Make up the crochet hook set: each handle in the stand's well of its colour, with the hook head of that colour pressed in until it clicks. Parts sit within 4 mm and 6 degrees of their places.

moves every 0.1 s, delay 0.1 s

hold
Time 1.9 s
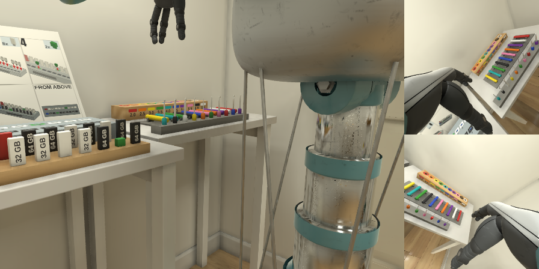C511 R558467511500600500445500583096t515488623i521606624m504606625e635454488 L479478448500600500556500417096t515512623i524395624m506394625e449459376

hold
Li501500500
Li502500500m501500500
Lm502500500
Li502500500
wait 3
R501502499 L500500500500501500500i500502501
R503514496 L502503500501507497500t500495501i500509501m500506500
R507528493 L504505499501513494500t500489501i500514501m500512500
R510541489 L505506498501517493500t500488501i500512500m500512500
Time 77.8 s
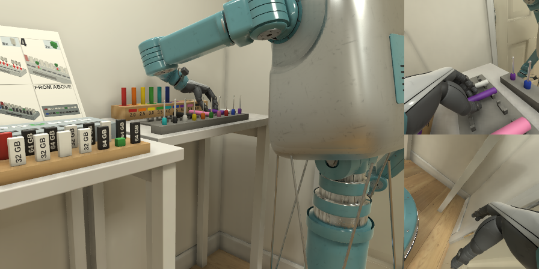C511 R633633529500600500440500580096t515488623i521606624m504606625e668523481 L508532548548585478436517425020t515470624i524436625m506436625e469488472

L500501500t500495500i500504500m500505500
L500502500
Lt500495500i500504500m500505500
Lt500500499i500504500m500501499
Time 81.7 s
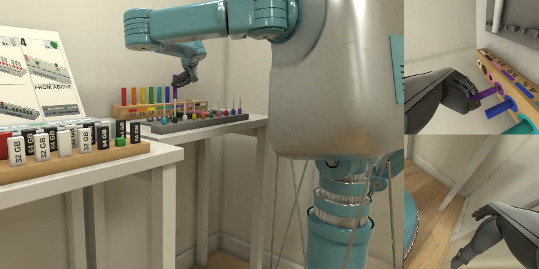C511 R633633529500600500440500580096t515488623i521606624m504606625e668523481 L474509564429554545446499416011t515466624i523440625m506440625e461473460

L501512501500500502500
L500509500
hold
hold
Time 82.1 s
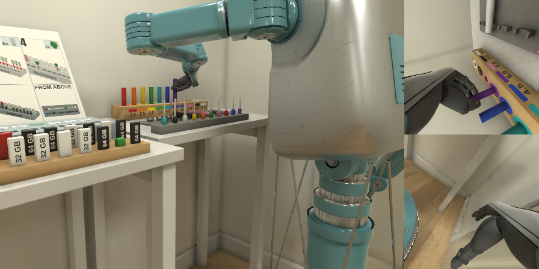C511 R633633529500600500440500580096t515488623i521606624m504606625e668523481 L474513564427552545446497416011t515466624i523440625m506440625e461476460

L500500500
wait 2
L500507500
L500513500
L500515500
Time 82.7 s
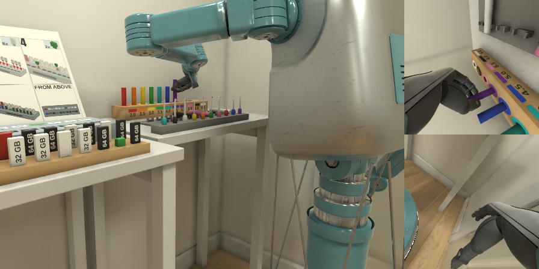C511 R633633529500600500440500580096t515488623i521606624m504606625e668523481 L474515564427553545446497416011t515466624i523440625m506440625e461477460

L500513500
L500509500
L500506500
Lt499491498i500504499
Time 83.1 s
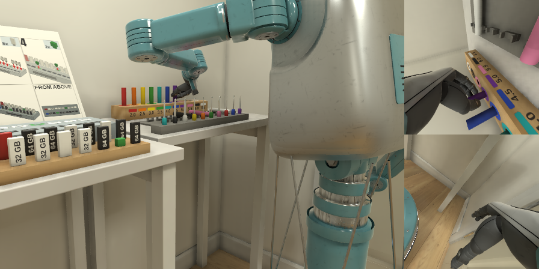C511 R633633529500600500440500580096t515488623i521606624m504606625e668523481 L474520564427553544446497416011t515466624i523440625m506440625e462480460

hold
hold
Lt500495499i500502500m500503499
Lt500500499i499500500m500501500
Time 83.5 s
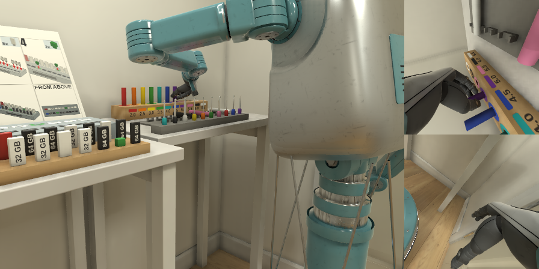C511 R633633529500600500440500580096t515488623i521606624m504606625e668523481 L474521564427553545446497416011t515466624i524440625m506440625e462480460

L500501500t500501500i499499500m500499500
Lt500501500i500498500m500498500
Lt500502500i500497500m500497500
Li500497500
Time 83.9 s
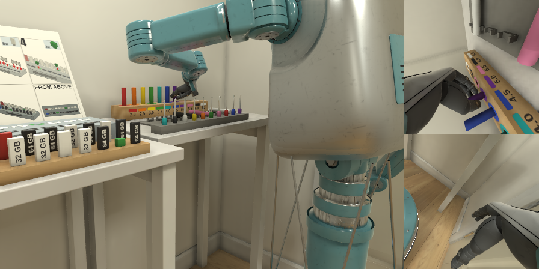C511 R633633529500600500440500580096t515488623i521606624m504606625e668523481 L474521564427552545446497416014t515468625i523439625m506439626e462480460

Li500499500m500498500
Lt500502500m500498500
Li500499500
Li500499500
hold
L500499500
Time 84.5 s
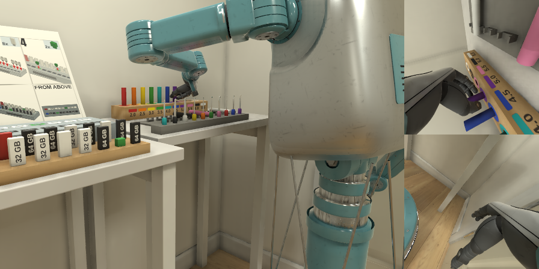C511 R633633529500600500440500580096t515488623i521606624m504606625e668523481 L474521564428553545446497416020t514470624i524436625m506435626e462480460

L503494498498501496500t501500500
L507486495494502490500
L510480493491502485500
L511479491490502483500
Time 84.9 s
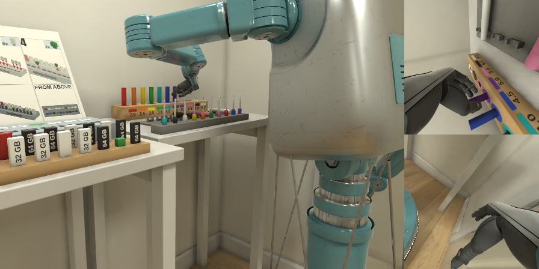C511 R633633529500600500440500580096t515488623i521606624m504606625e668523481 L476518563434561543444498417020t515470624i524436625m506435626e461477460

L512479490490503483500
L512480489490503483500e498473496
L511482487489502483500
L510484485489502483500
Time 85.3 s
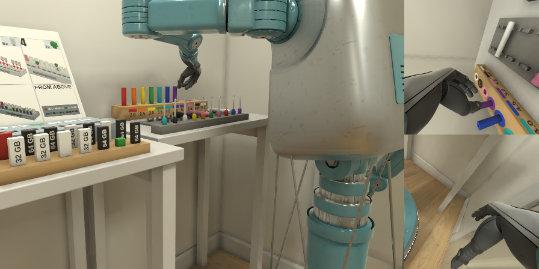C511 R633633529500600500440500580096t515488623i521606624m504606625e668523481 L482510558452581535441500419020t515470624i524436625m506435626e460466458

L510488483490503483500
L508492480490503483500
L506497478490503482500
L504500478490503482500
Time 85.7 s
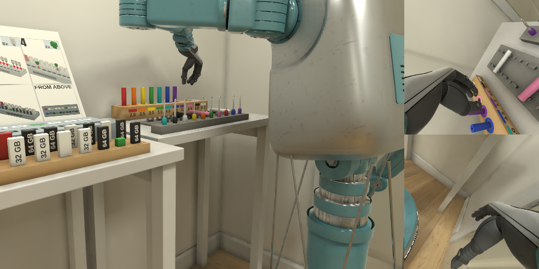C511 R633634529500600500440500580096t515488623i521606624m504606625e668523481 L486506550474594523438502422020t515470624i524436625m506435626e459462455

L503506478490502483500
L504510480490502483500
L505515483490503483500
L505518486490503483500
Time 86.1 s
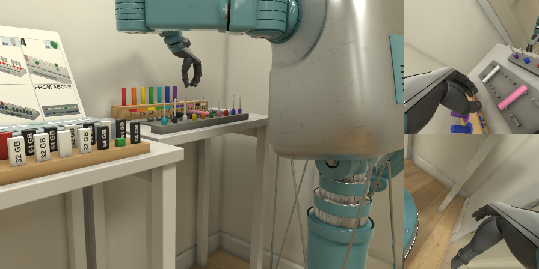C511 R633633529500600500440500580096t515488623i521606624m504606625e668523481 L489509541499599510436507423020t515470624i524436625m506435626e458465450

L505520488490503483500
L506521490490503483500
L506523492490503484500
L506524494490502484500e504517511
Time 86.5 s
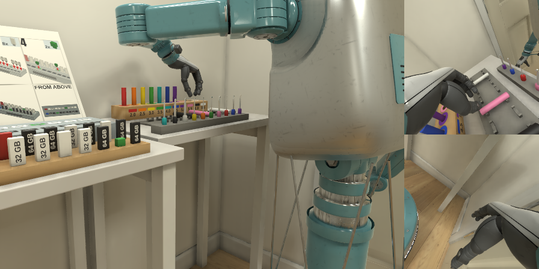C511 R633633529500600500440500580096t515488623i521606624m504606625e668523481 L492517535524597495435512425020t515470624i524436625m506435626e459472450

L505521495490502483500e504514513
L503516497490503483500e506515516
L501510499492502487500
L501504500496501494500
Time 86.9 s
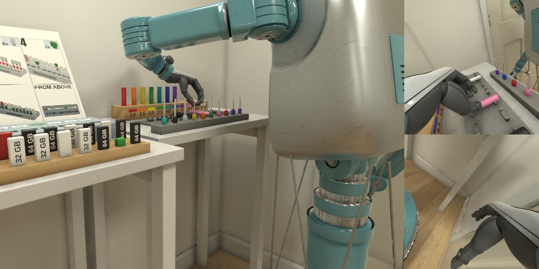C511 R633633529500600500440500580096t515488623i521606624m504606625e668523481 L495524533545587481436517425020t515470624i524436625m506435626e461478456

hold
hold
hold
hold
L500510500500501500500
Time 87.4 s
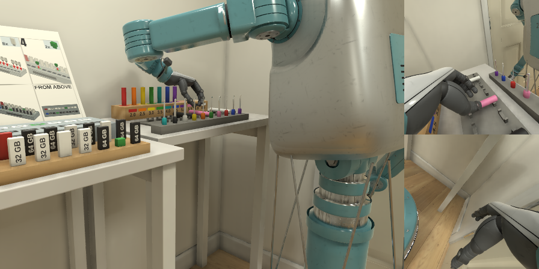C511 R633633529500600500440500580096t515488623i521606624m504606625e668523481 L495525533548585479436517425020t515470624i524436625m506435626e461480457

L501518501
L501519501500501500500
L501513500
L500507500
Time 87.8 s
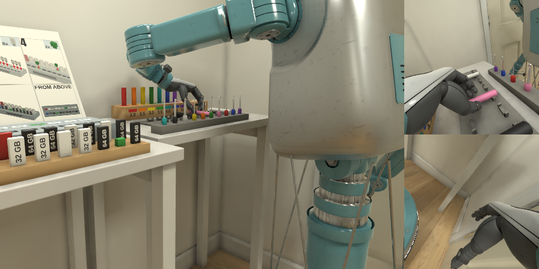C511 R633634529500600500440500580096t515488623i521606624m504606625e668523481 L495531533548585478435517426020t515470624i524436625m506435626e462483459

hold
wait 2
L500501500t500495500i500504500m500506499
hold
L500501500t500495500i500504500
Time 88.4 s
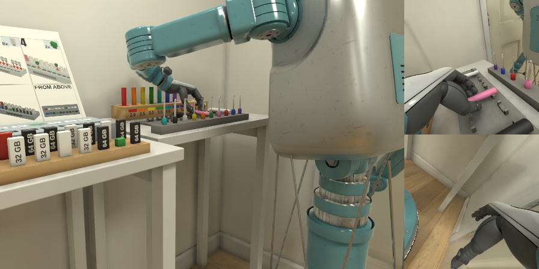C511 R633633529500600500440500580096t515488623i521606624m504606625e668523481 L495532533547585478435517426018t515470624i524436625m506436626e463484459

Lt499500500i500505500m500499500
Lm500499500
Lt500496499i500501500m500502500
Lt501491498i499501499m500504499
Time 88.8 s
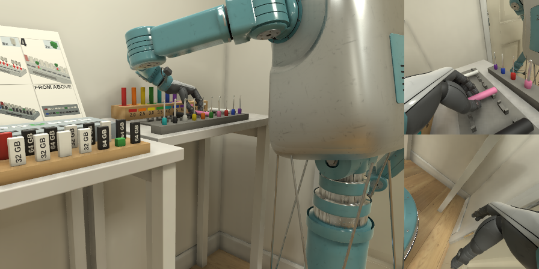C511 R633633529500600500440500580096t515488623i521606624m504606625e668523481 L495532533548585478435517426014t515468625i524441626m506439625e463484459

L500499499501500501500t501490498
L501488499504499507500i499503499
L502476499508497513500i500504498m500504498
L502467499510497516500m500505498e490473478
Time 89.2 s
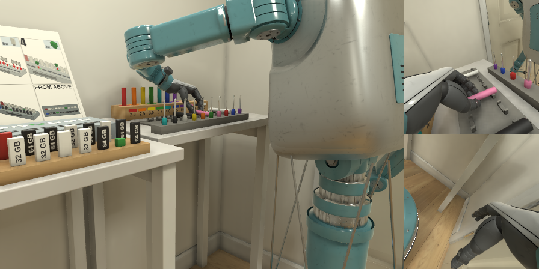C511 R633634529500600500440500580096t515488623i521606624m504606625e668523481 L495531533544587480435516426011t515466625i523439626m507440626e462482457

L502465498510497516500t500492497e492471480
L502464499510497516500t501491497i499504499m499505498
L503464501510497516500t501490497i499505499
L503465505509497516500t501489497m499506498
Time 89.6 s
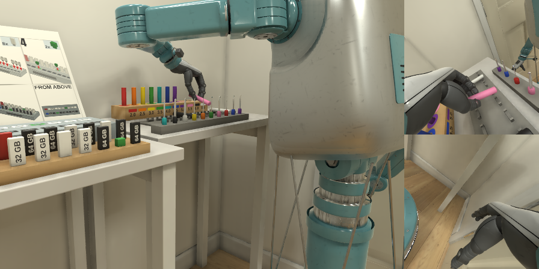C511 R633633529500600500440500580096t515488623i521606624m504606625e668523481 L495517533523597495435512425011t515466624i524440625m507440625e459471449

L503467510509498515500
L502470516510498515500
L502474521510497516500m500505498
L502479526510497517500e503480516
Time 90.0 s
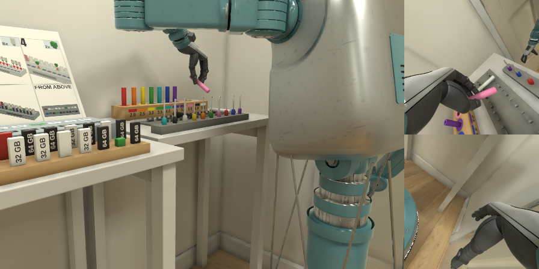C511 R633633529500600500440500580096t515488623i521606624m504606625e668523481 L496503538500600510436508424010t516466624i524440625m506440625e458463448

L502484529510497517500
L500489531510497516500
L497493532510497516500
L493498532510497516500
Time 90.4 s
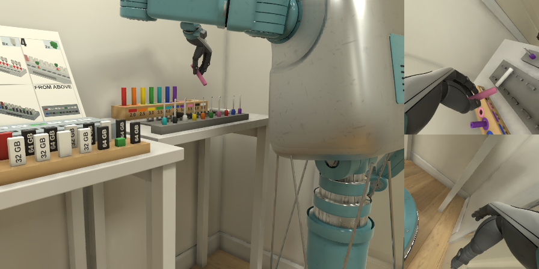C511 R633633529500600500440500580096t515488623i521606624m504606625e668523481 L495496550476594523438503422010t516466625i524440625m506440625e460456456

L489503530511497517500
L485509527511497517500
L481515523510497516500
L480520520510497516500
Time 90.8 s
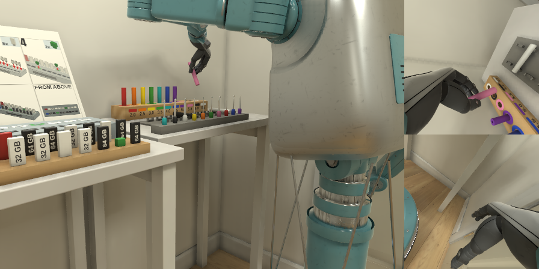C511 R633633529500600500440500580096t515488623i521606624m504606625e668523481 L490496563454581535441501419010t516466625i524440625m506440625e463456465

L480523517510497517500
L485525513510497517500e502522508
L491524508509497516500
L496518503506499510500
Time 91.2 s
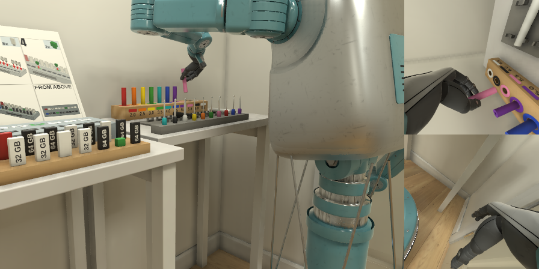C511 R633633529500600500440500580096t515488623i521606624m504606625e668523481 L482504571435563543445499417010t516466625i524440625m506440625e463464469

L499512500503500504500
L499506500
hold
hold
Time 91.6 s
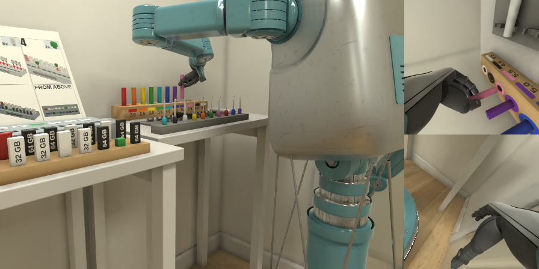C511 R633633529500600500440500580096t515488623i521606624m504606625e668523481 L481509572429554545445499416010t516466625i524440625m506440625e464469470

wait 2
L500505500500500501500
L500510499500500502500
L500511500
L500510500
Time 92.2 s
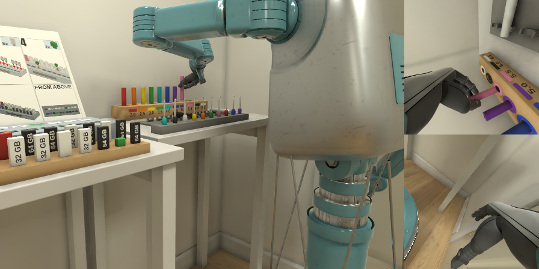C511 R633633529500600500440500580096t515488623i521606624m504606625e668523481 L481511572429553545445498416010t516466625i524440625m506440625e464471470

L499512500
L499515500
L500515500
L501513500
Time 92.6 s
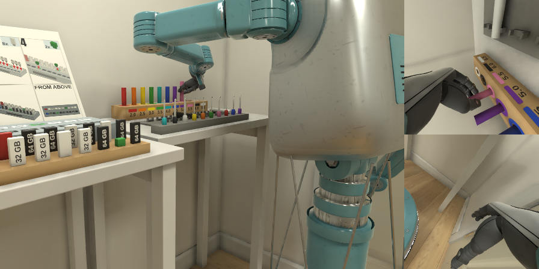C511 R633633529500600500440500580096t515488623i521606624m504606625e668523481 L480516572428553545446498416010t516466625i524440625m506440625e464474470

L500509500
L500505500
hold
L500501500
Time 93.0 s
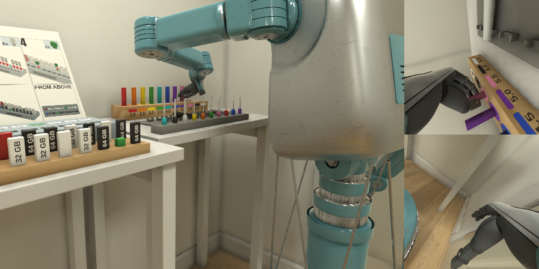C511 R633633529500600500440500580096t515488623i521606624m504606625e668523481 L481520572428553545445498416010t516466625i524440625m506440625e465477470

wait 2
Lt500495499i499503499m500503499
Lt501500500i500501500m500501500
Lt500501500i500499500m500499500
Lt500501500i500498500m500498500
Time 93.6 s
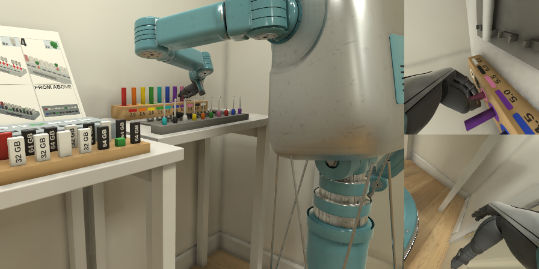C511 R633633529500600500440500580096t515488623i521606624m504606625e668523481 L481521572428553545445498416012t515467625i524440625m507440625e465477470

Lt500502500i500497500m500497500
Lt500502500i500497500m500497500
Lt500503500i500497500m500497500
hold
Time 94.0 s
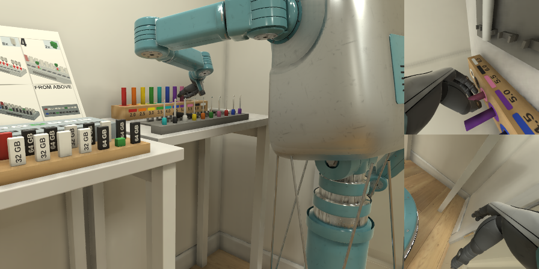C511 R633633529500600500440500580096t515488623i521606624m504606625e668523481 L481521572428553545445498416017t515469625i524437625m507437626e465477470

hold
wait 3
L503495498498500496500
L507486495494501490500
L512478491491502485500e495469496
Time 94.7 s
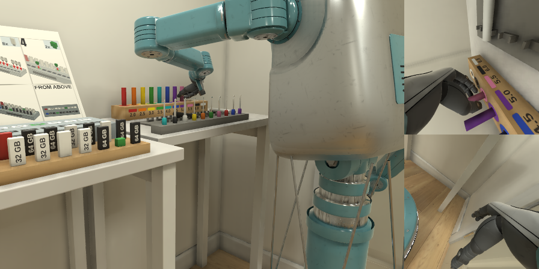C511 R633634529500600500440500580096t515488623i521606624m504606625e668523481 L481520572429555545445498416021t515471625i524435625m507435626e465476470

L516473487490503483500
L517473483490503483500
L515475478490503483500
L507481473490503483500
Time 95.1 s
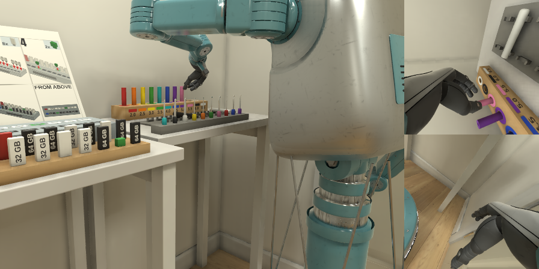C511 R633633529500600500440500580096t515488623i521606624m504606625e668523481 L488511566445574539442500418021t515471625i524435625m507435626e463464467

L498488468489503483500
L491494466489503483500
L486497466490503483500
L483499467490502483500
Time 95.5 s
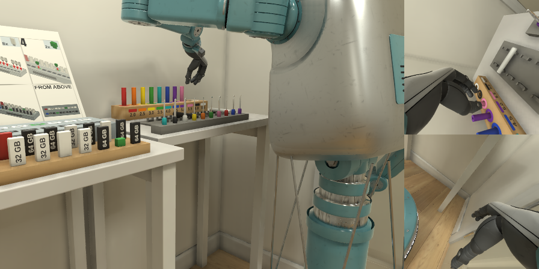C511 R633633529500600500440500580096t515488623i521606624m504606625e668523481 L489506553466590528439502421021t515471625i524435625m507435626e460458456

L482501466489502483500
L482503466489503483500
L482505467489503483500
L484508468490503483500e499509482
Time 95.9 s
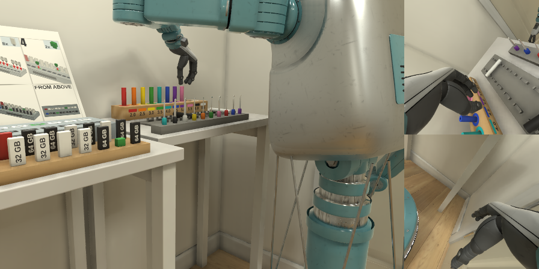C511 R633633529500600500440500580096t515488623i521606624m504606625e668523481 L483506539490598515437506423021t515471625i524435625m507435626e458461444

L488513468490503483500e500508484
L493520470490503483500
L497525475489503483500
L502530481489503484500
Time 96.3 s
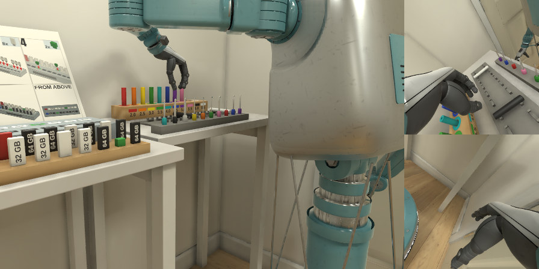C511 R633633529500600500440500580096t515488623i521606624m504606625e668523481 L479511525515599502436511424021t515471625i524435625m507435626e458465437

L505531487490503484500
L506526491490503484500
L504519496489503484500
L502511499492502487500
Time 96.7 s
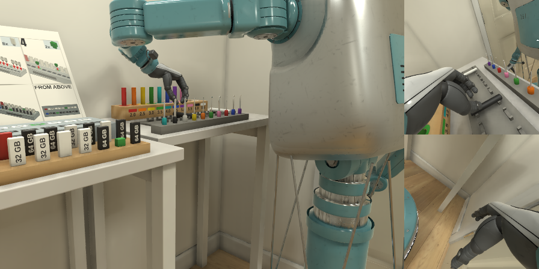C511 R633633529500600500440500580096t515488623i521606624m504606625e668523481 L481522518538592486435515425021t515471625i524435625m507435626e458473440

hold
L500501499499500499500
L500500500499500500500
hold
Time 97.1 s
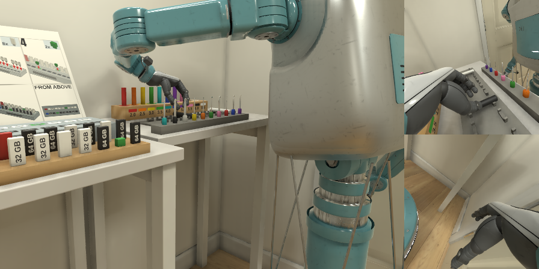C511 R633633529500600500440500580096t515488623i521606624m504606625e668523481 L482525518548585479436517425021t515471625i524435625m507435626e459476445

L500500500
hold
hold
hold
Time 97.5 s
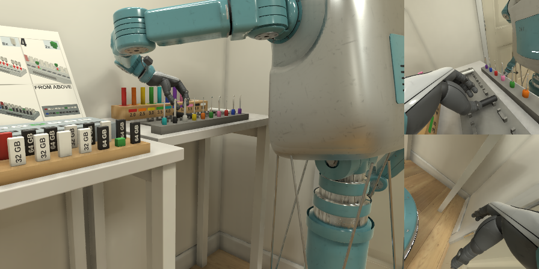C511 R633633529500600500440500580096t515488623i521606624m504606625e668523481 L482525518548585478436517425021t515471625i524435625m507435626e459476445

L500509501500501500500
L501518502501502500500e501505507
L501519501
L500512500
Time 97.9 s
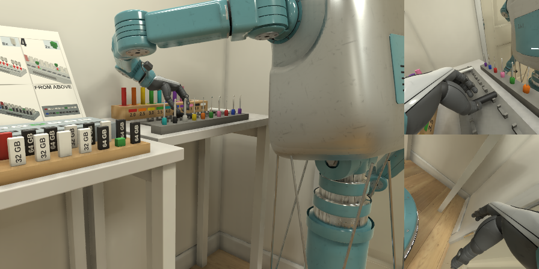C511 R633634529500600500440500580096t515488623i521606624m504606625e668523481 L482529518548585478435517426021t515471625i524435625m507435626e459477447

L500506500
hold
L500501500
hold
hold
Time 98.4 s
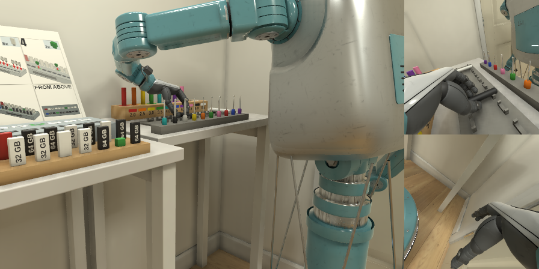C511 R633633529500600500440500580096t515488623i521606624m504606625e668523481 L482532518547585478435518426021t515471625i524435625m507435626e459478447

hold
L500501500t500495499i500502500m500503499
Lt500492499i500505500m500506499
L500501500m500505500
Li500505500m500504500
Lt500499500i500501500m500501500
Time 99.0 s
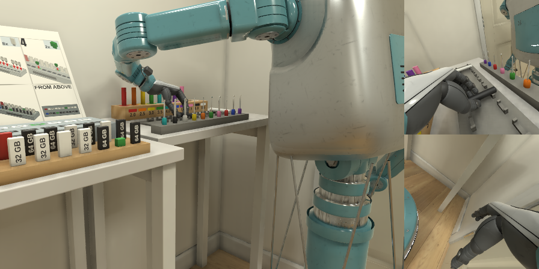C511 R633633529500600500440500580096t515488623i521606624m504606625e668523481 L482532518547585478435518426013t516466624i524439625m507439625e459478447

Lt500495498i499502499m500502498
L500501500t500491497i499503498m499504498
L500499500500500501500t501489496i499505498
L501488500504499507500m500505498
